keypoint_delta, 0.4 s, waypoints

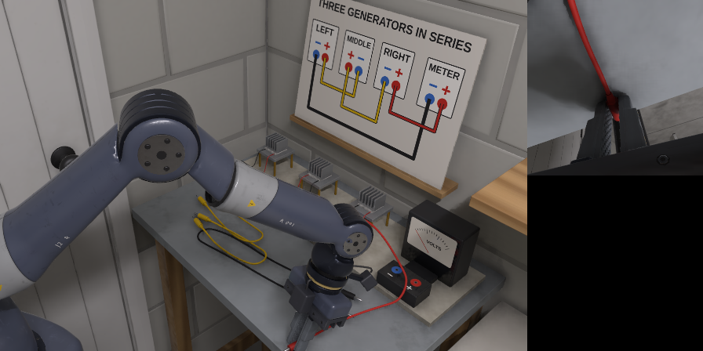R 58 745 599, -31 93 -21, 55 0 -84, 11. Camera 760, 0 56 83, 100 0 0

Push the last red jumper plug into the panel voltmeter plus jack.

R502475500509501493497501511
